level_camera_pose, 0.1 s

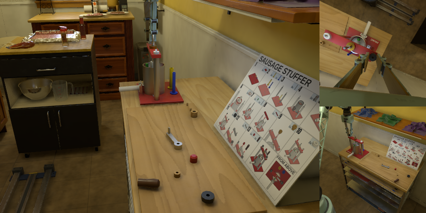R -43 256 1374, 0 100 0, -42 0 91, 29. Base. Camera 1378, 0 41 91, 100 1 0
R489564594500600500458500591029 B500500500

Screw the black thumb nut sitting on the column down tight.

R489564594500600500493500600000
